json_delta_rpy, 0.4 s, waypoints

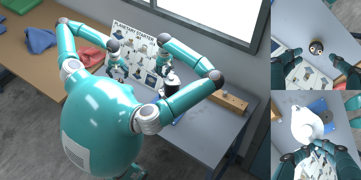R 389 -61 236, 0 0 -100, -93 38 0, 0, tips 0 -9 145, 12 3 145, -12 10 147. L 308 210 121, 1 0 -100, -65 76 0, 62, tips 0 40 146, 12 -39 147, -12 -39 147. Base. Camera -500 -706 1465, 45 44 -78, 63 -77 -8

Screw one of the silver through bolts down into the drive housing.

{"right": {"position": {"x": -3.6, "y": 5.2, "z": -0.3}, "rotation": {"roll": -0.1, "pitch": 0.4, "yaw": -55.1}, "thumb": {"thumb_x": 0.0, "thumb_y": 9.1, "thumb_z": -3.0}, "index": {"index_x": 0.0, "index_y": -2.3, "index_z": -1.7}, "middle": {"middle_x": 0.0, "middle_y": -8.9, "middle_z": -3.9}}, "left": {"position": {"x": 0.1, "y": 0.2, "z": 0.1}, "grip": 0.50, "thumb": {"thumb_x": 0.0, "thumb_y": 0.3, "thumb_z": 0.0}, "index": {"index_x": 0.0, "index_y": -0.4, "index_z": 0.0}, "middle": {"middle_x": 0.0, "middle_y": -0.7, "middle_z": 0.1}}}
